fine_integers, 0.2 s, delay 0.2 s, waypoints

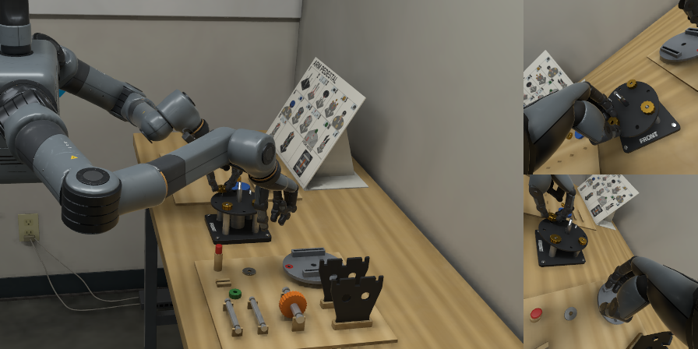R 565 -234 994, 0 0 -100, 75 66 0, 30, tips 17 24 124, 26 69 125, 6 70 125, -13 40 67. L 505 18 967, 3 -1 -100, -99 -10 -3, 16, tips 18 -29 124, 25 -61 125, 6 -63 124, -14 -43 56. Base. Camera 171 -1664 1723, 23 89 -39, 97 -22 6
56480,-23447,99448,13019,28558,23,2951,1697,2374,12368,2556,6950,12494,560,7000,12470,-1309,4010,6679,50541,1807,96731,-23258,20960,-429,1587,1784,-2934,12376,2472,-6057,12487,560,-6285,12401,-1356,-4284,5640,0,0,0

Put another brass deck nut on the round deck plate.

56465,-23487,99518,13001,28479,211,2902,1701,2350,12283,2594,6954,12410,560,6970,12468,-1311,4023,6753,50513,1752,95907,-23271,20989,-443,123,1955,-4136,12067,2375,-5387,12282,560,-5927,12241,-1335,-4200,5635,0,1,-5
